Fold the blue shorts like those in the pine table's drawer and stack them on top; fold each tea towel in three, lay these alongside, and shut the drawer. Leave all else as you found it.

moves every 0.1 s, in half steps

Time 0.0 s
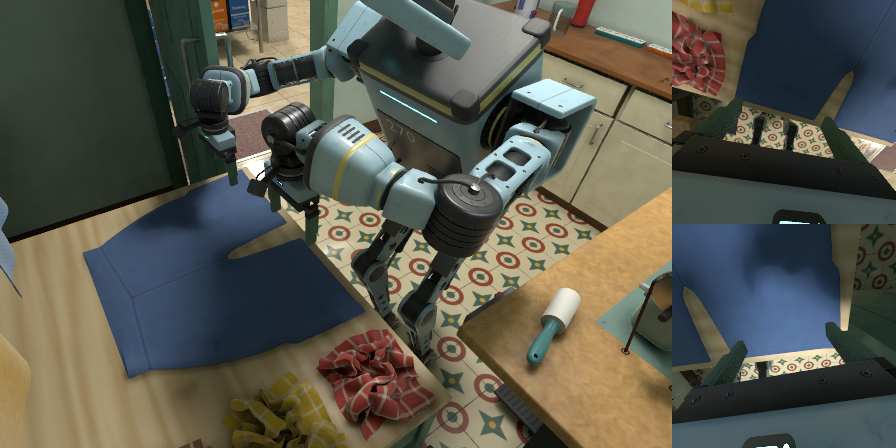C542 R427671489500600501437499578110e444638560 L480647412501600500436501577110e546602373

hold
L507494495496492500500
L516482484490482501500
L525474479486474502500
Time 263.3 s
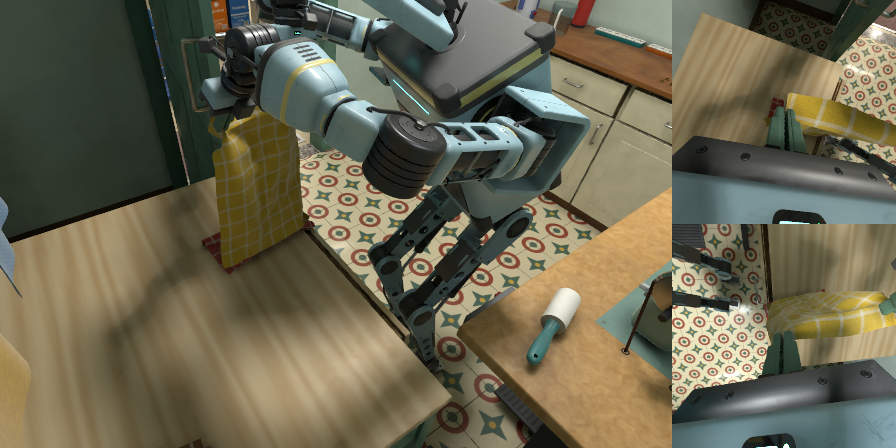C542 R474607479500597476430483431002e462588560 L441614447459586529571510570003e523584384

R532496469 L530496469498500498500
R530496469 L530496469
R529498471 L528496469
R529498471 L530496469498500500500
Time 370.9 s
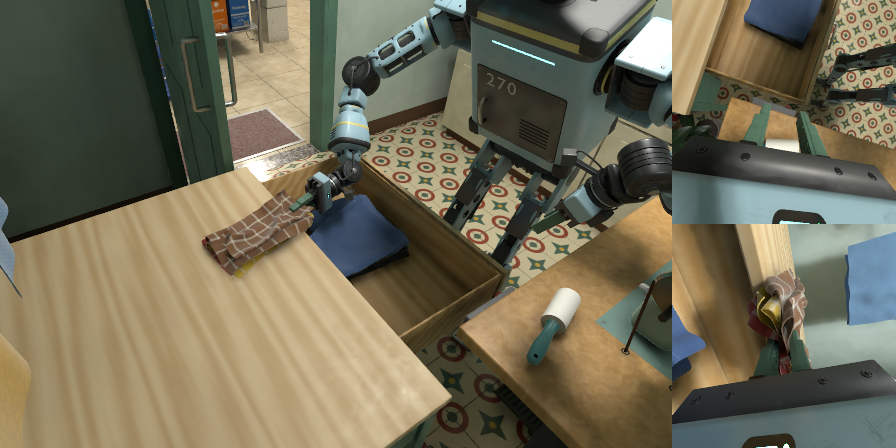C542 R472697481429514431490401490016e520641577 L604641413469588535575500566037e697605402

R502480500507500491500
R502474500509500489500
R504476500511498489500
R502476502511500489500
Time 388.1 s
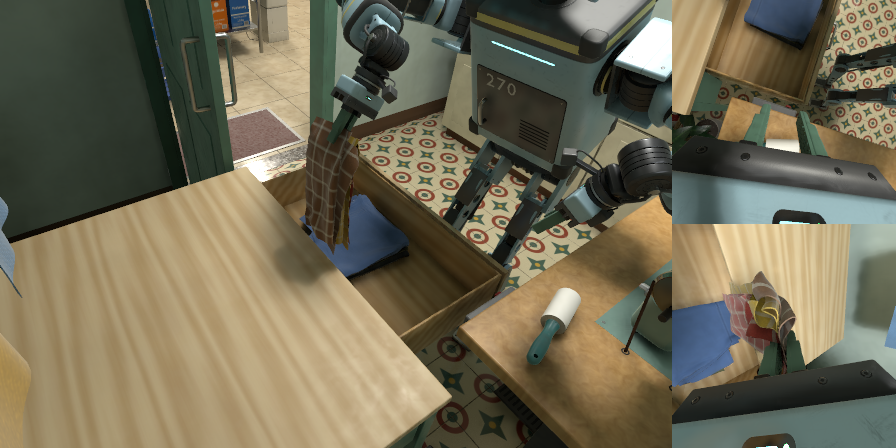C542 R499624455453580463437440450008e512573552 L604641413469588535575500566037e697606402

R536500464500502500500
R536504464
R539500462500502500500
R538500464500502500500
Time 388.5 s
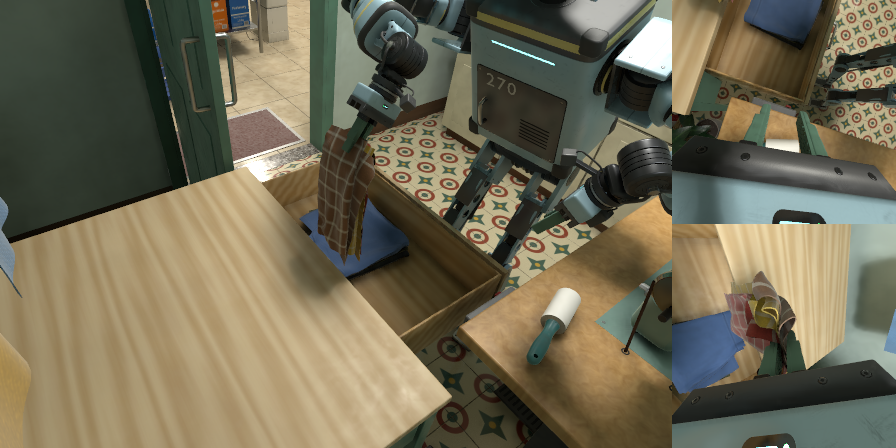C542 R507625447453580464436440451008e515573543 L604641413469588535575500566037e697605402

R536502468500502502500
R532506469
R529510471498502500500
R529510471498504500500
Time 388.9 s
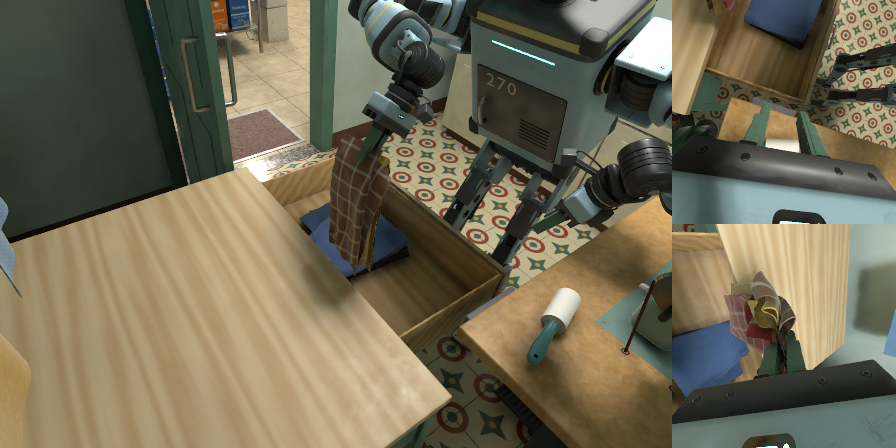C542 R514626441451580464436439453008e519574535 L604641413469588535575500566037e697605402

R531510471e522500466
R531508471500502500500e524498465
R529508471500502500500
R531510473500502500500
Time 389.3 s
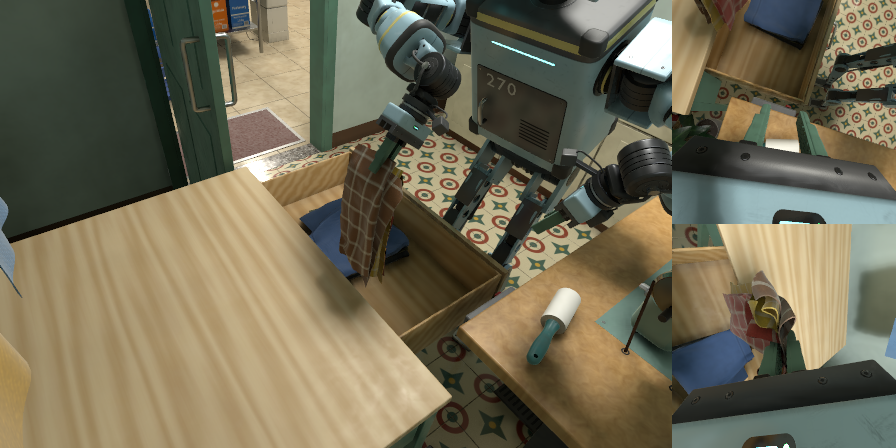C542 R520628435450579465436439454008e524574528 L604641413469588535575500566037e697606402

R531510473500502500500
R529510471
R529510471498502500500
R529510473
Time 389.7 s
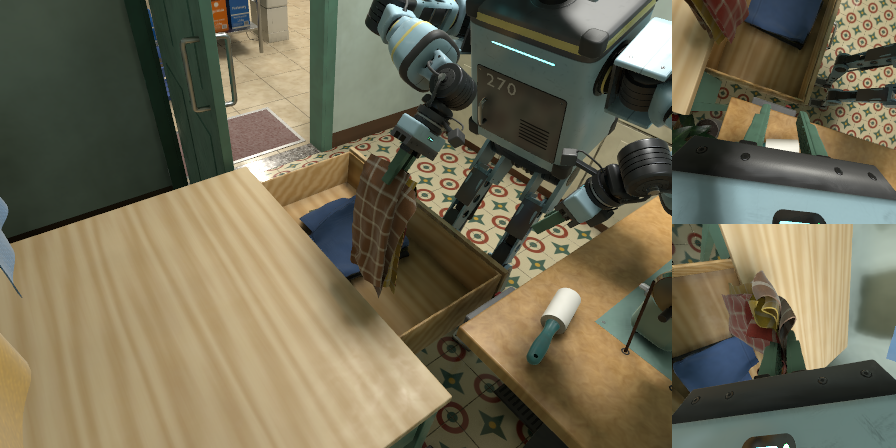C542 R526630429450579465435439455008e530577521 L604641413469588535575500566037e697606402

R518518482500502502500
R509528491
R500534496
R500534496498500500500e502512496
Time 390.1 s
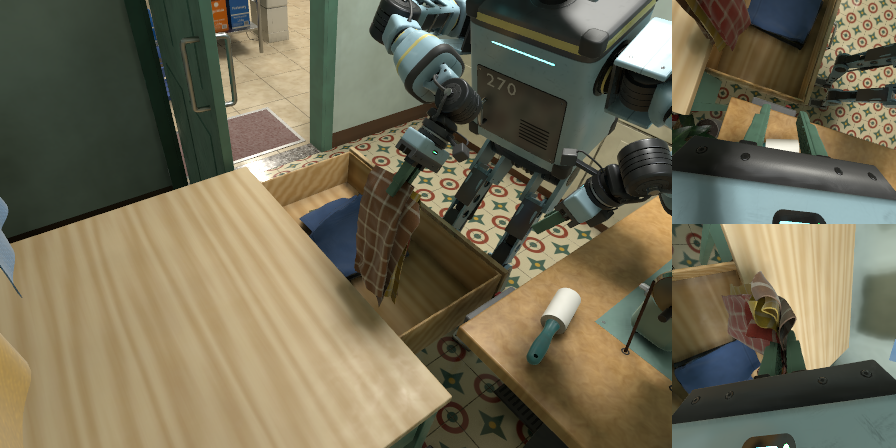C542 R528637427449578465436438455008e532580518 L604641413469588535575500566037e697606402

R500532496
R502530496
R502534496500500502500
R500532496
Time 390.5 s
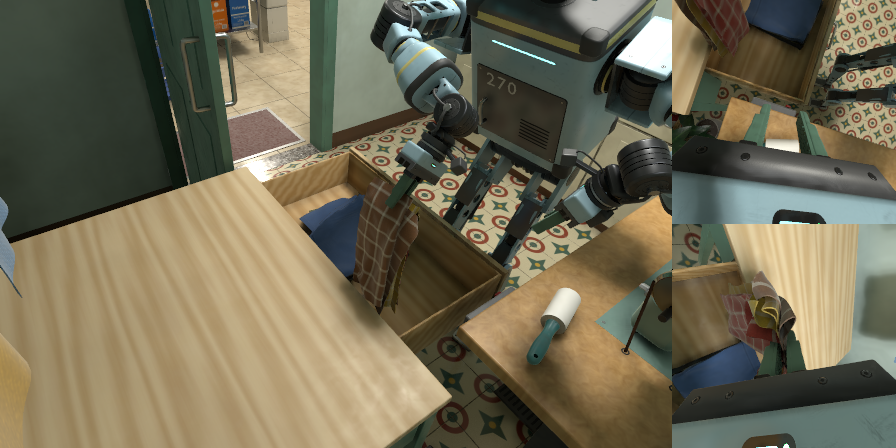C542 R529643426448577464436437456008e533583516 L604641413469588535575500566037e697605402

R500532498
R500534496498500500500
R502532496
R502532496
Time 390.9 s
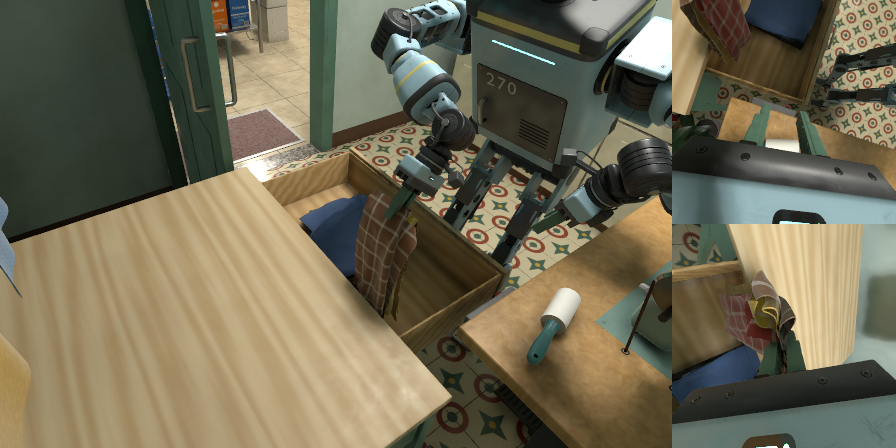C542 R529651425448577464437436456008e534588515 L604641413469588535575500566037e697605402

R498530496
R494532495
R493532495
R493530495e507512493
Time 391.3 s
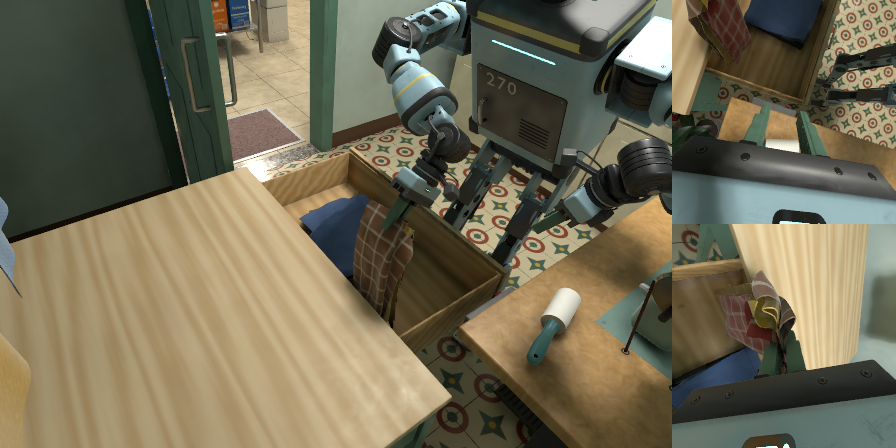C542 R528658424448577464437436456008e535592514 L604641413469588535575500566037e697605402

R494530495
R494528495
R492530497
R493530495
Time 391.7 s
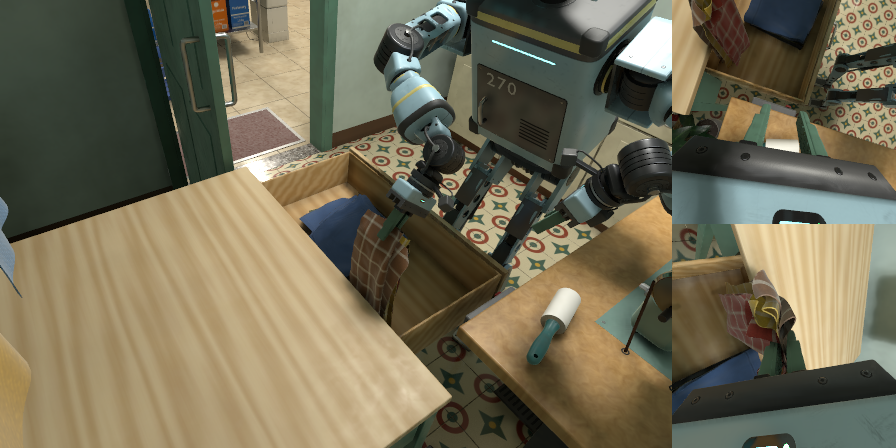C542 R527663423448577464437436456008e536596513 L604641413469588535575500566037e697605402

R493532495
R494532495
R494532495
R494526495
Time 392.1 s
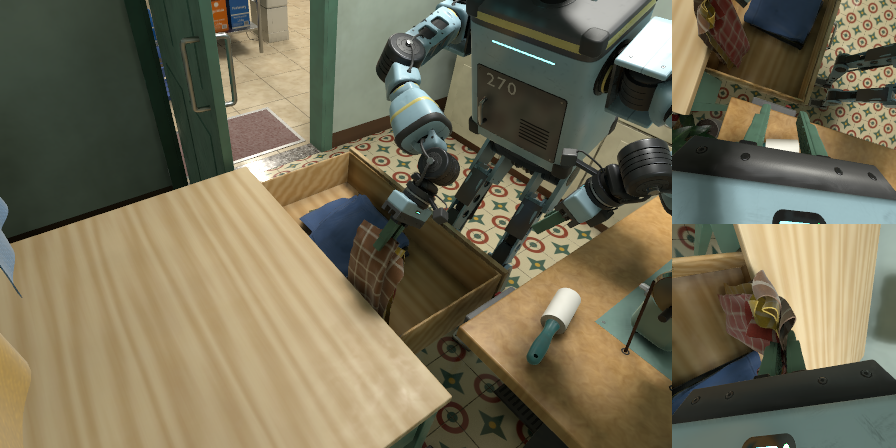C542 R525671422448577464437436456008e538601512 L604641413469588535575500566037e697605402

R496516498
R498506500
hold
hold
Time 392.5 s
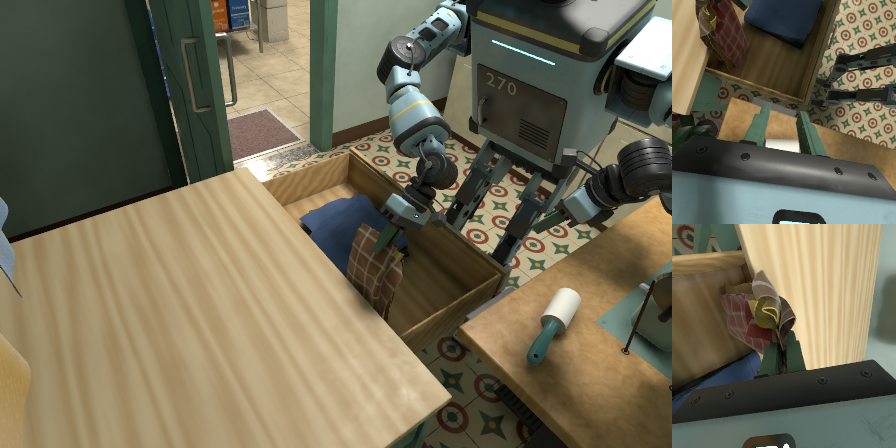C542 R525672422447577464437436456008e538602512 L604641413469588535575500566037e697605402

hold
hold
hold
hold
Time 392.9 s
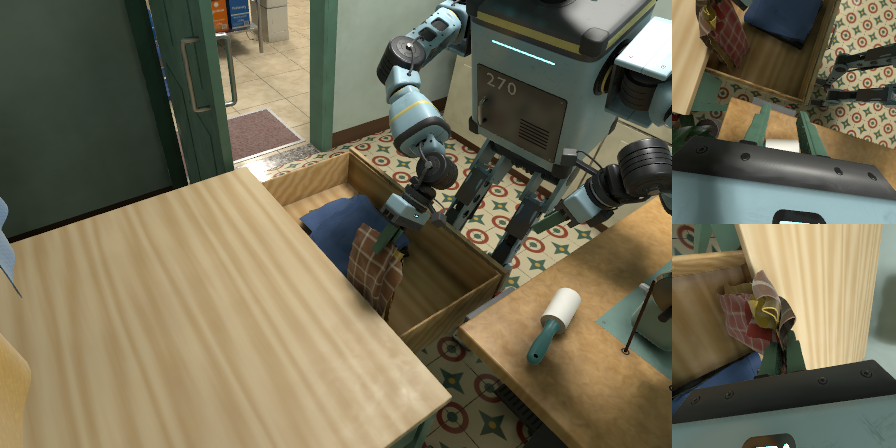C542 R525672422448577464437436456008e538602512 L604641413469588535575500566037e697605402

hold
hold
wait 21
R504506502
R506514505
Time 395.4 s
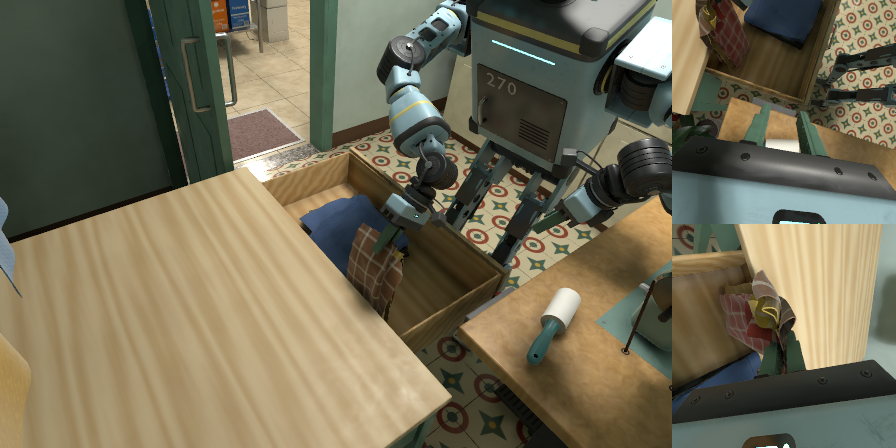C542 R525673422448577464437436456008e538603512 L604641413469588535575500566037e697605402

R507518505500500502500
R507516505
R507516505
R507516507
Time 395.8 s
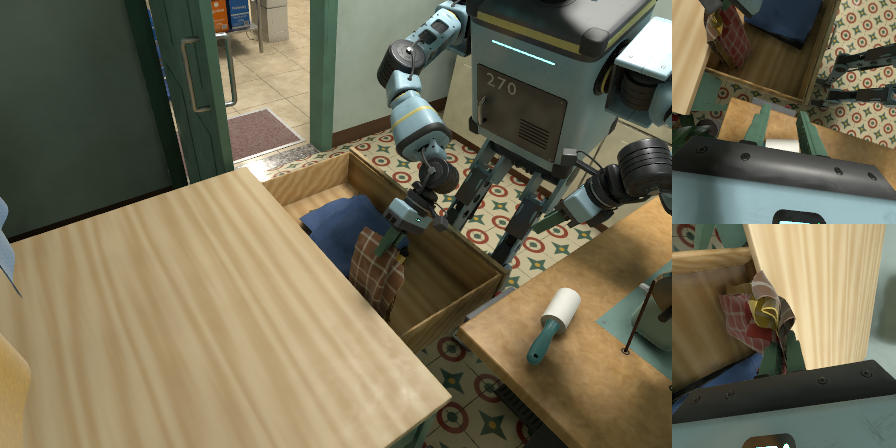C542 R526676423447576464437435456008e539605512 L604641413469588535575500566037e697605402

R511518509
R517518512498502500500e500502500
R520518514
R520518514500500502500
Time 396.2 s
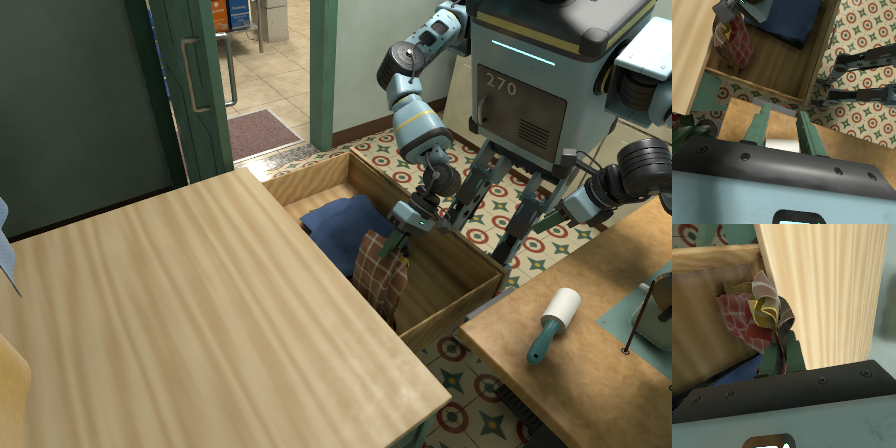C542 R529680425446576463437435457008e539606512 L604641413469588535575500566037e697605402

R520520514
R520518514
R520518514498500500500
R520518514
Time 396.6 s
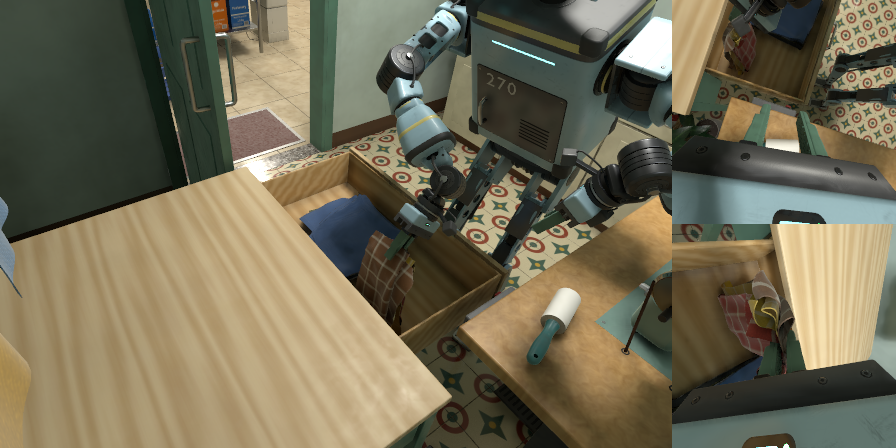C542 R533684428446575463438434457008e539608512 L604641413469588535575500566037e697605402

R520518514500500502500
R521518512
R521520512
R519518512498500500500
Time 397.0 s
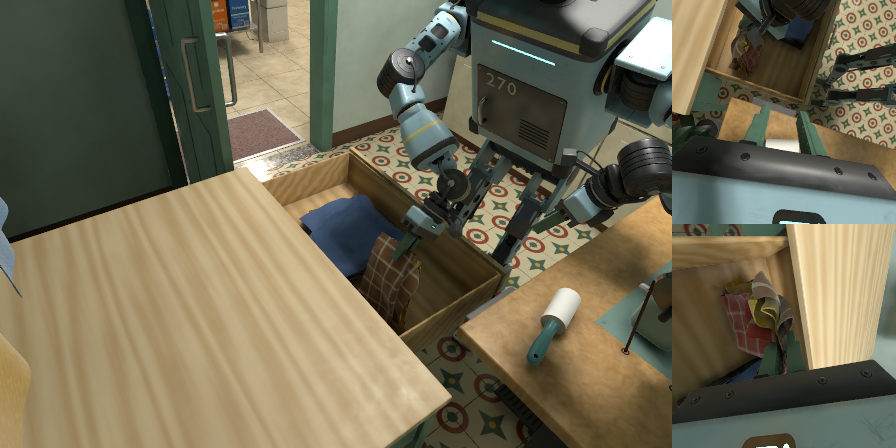C542 R538688431445575462439433457008e539610512 L604641413469588535575500566037e697605402

R517518512
R515518512
R515518510502502498500e506506497
R513518508e509504495
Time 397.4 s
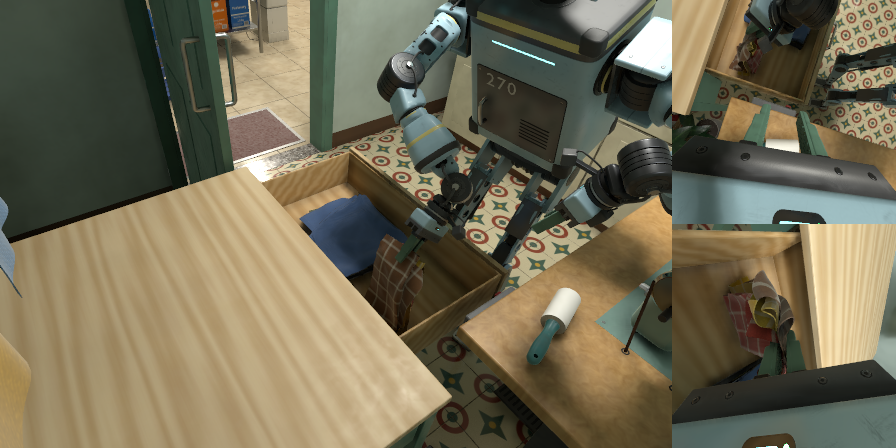C542 R542692434445575462439433458008e540612513 L604641413469588535575500566037e697605402

R513518508500500498500
R513518510500500498500
R515520512502500498500
R515518510502500498500
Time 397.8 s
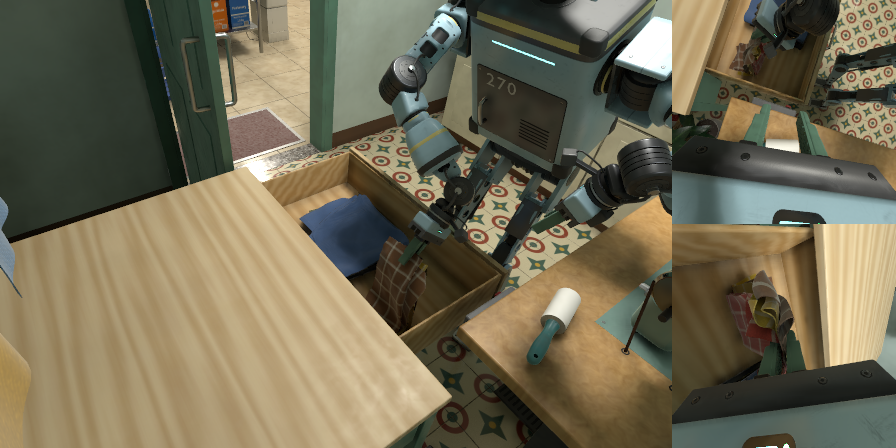C542 R544696435446575463438434457008e541614512 L604641413469588535575500566037e697605402

R515518508
R511516507500500498500
R507512505
hold
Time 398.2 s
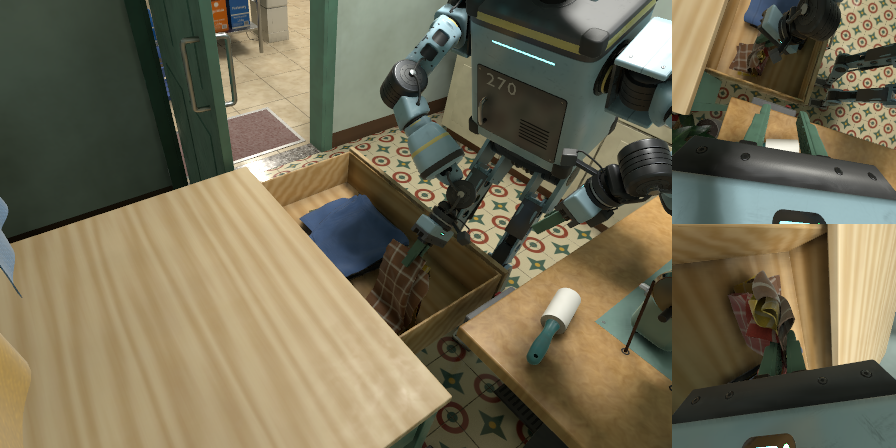C542 R547699437446576463438435457008e542617512 L604641413469588535575500566037e697605402

hold
hold
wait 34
R502500502500500498500
R506508505502500496500
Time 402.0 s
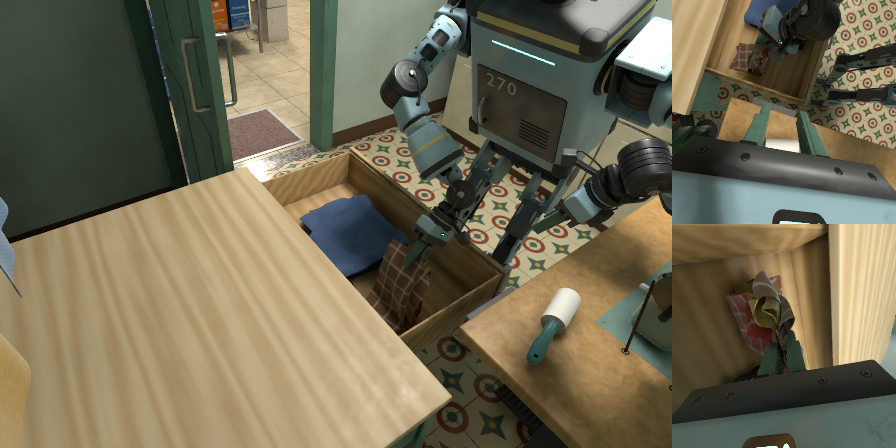C542 R547700437447576463437435457008e542617513 L604641413469588535575500566037e697605402

R511514509503500494500
R517518510505500494500
R515518510505500494500
R517518510505500493500
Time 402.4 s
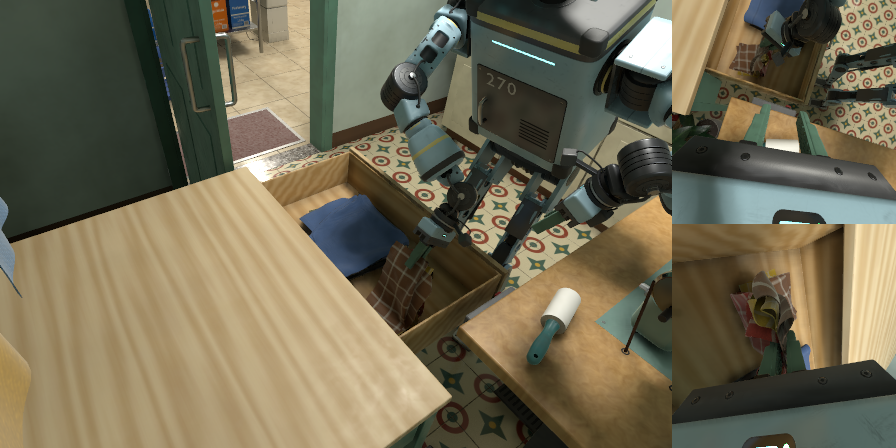C542 R549703439449579465435438455008e542619513 L604641413469588535575500566037e697605402

R515518512503502492500
R515518512503502494500
R515518510505500494500
R517518510505500493500
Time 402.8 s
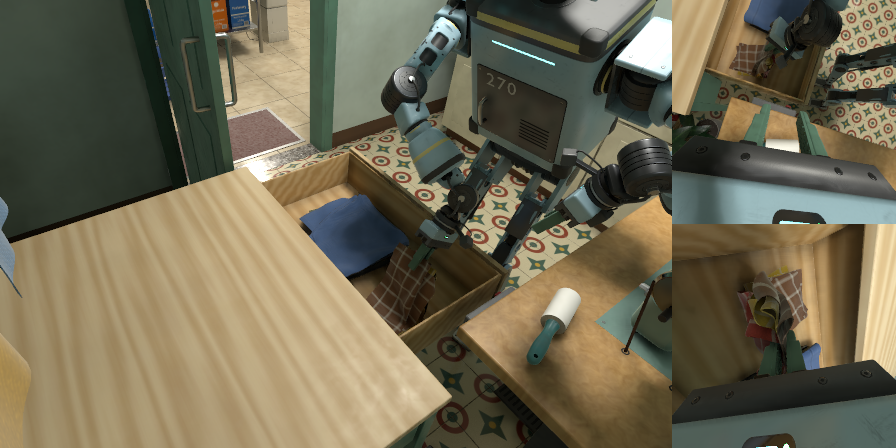C542 R553707441453582467433442454008e543621513 L604641413469588535575500566037e697605402

R515518510505500493500
R515518512505500494500e504504498
R515518510503500494500
R515518510503500494500
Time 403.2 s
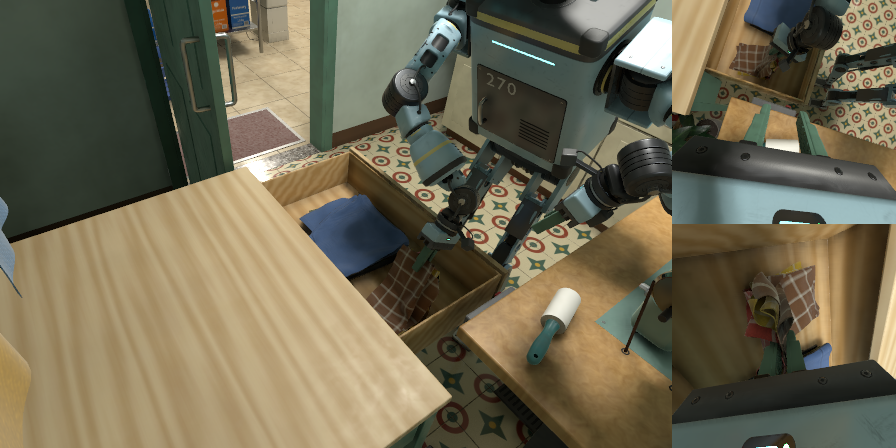C542 R556711444457585470430447452008e544623514 L604641413469588535575500566037e697605402

R515518510505500493500
R517518512507500491500
R519520512507500489500
R517520512508500487500
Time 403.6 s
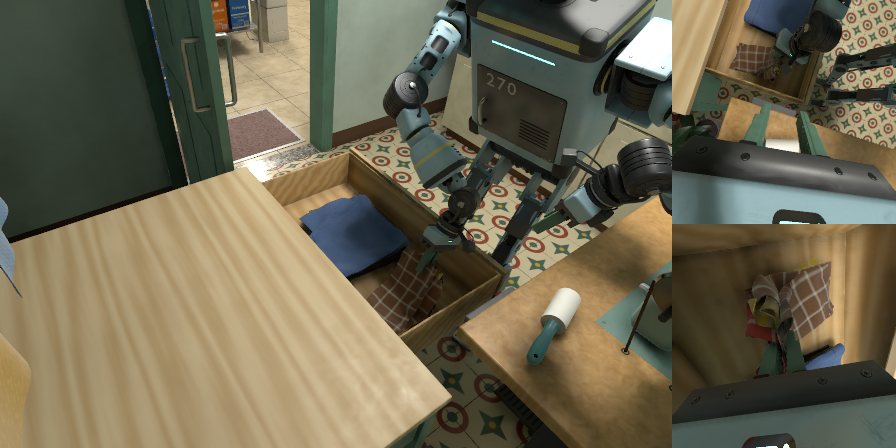C542 R560715446462589474427454450008e544625514 L604641413469588535575500566037e697605402

R517522512510500487500
R517522512510500487500
R519520510508500487500
R519520512508500487500
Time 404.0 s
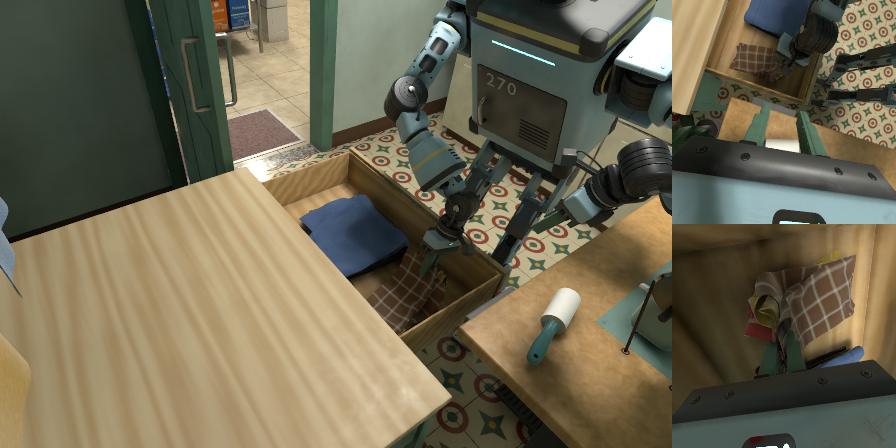C542 R563719448469593479424463447008e545628515 L604641413469588535575500566037e697605402

R519520512510500487500
R517520512510500487500
R517518510508500487500
R511512507505500491500
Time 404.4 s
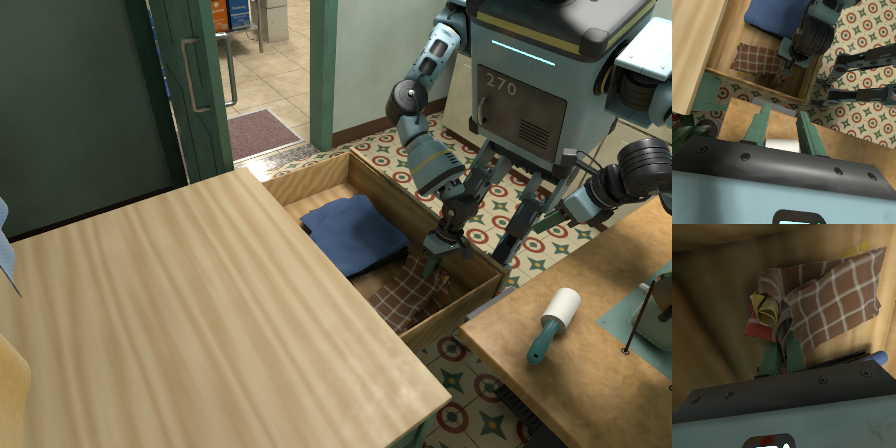C542 R567723451478596485421473445008e546631516 L604641413469588535575500566037e697605402

hold
hold
hold
R500502502
R502506502502502498500
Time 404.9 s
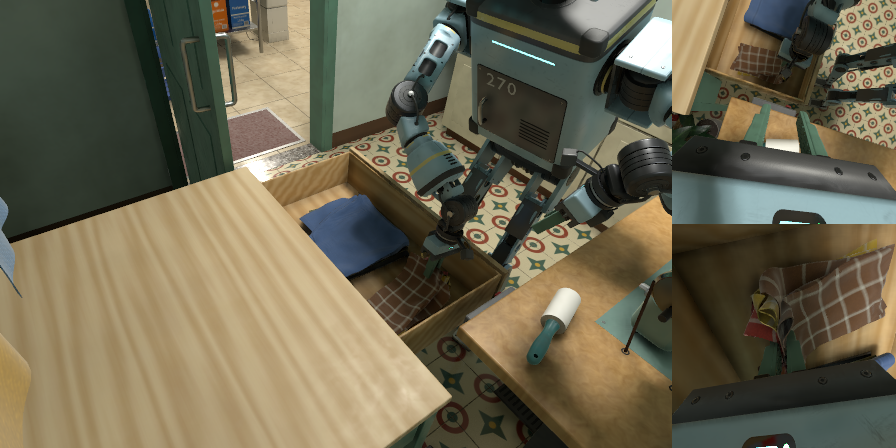C542 R568725451481597486420476445008e546631516 L604641413469588535575500566037e697605402

R506510505504502496500
R507510505502500496500
R507510505502500496500
R506510505502500496500e504500498
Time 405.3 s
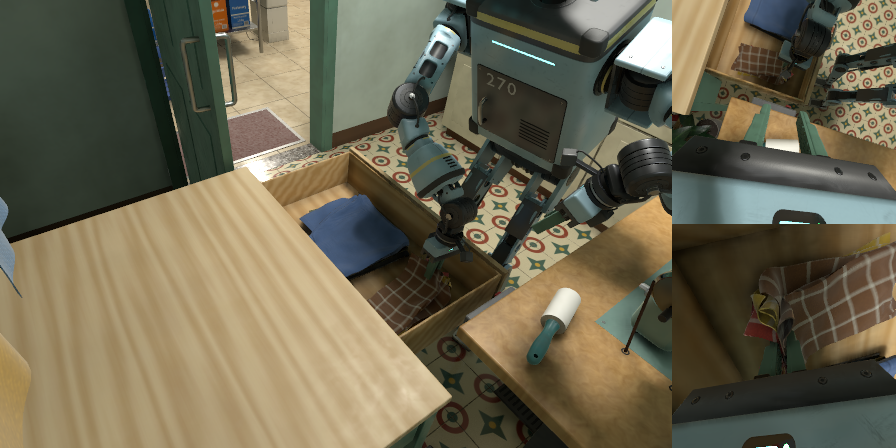C542 R569727452483598488419480445008e547633517 L604641413469588535575500566037e697605402

R506510505502500496500
R504510504502500496500
R507512505505500494500
R507510505
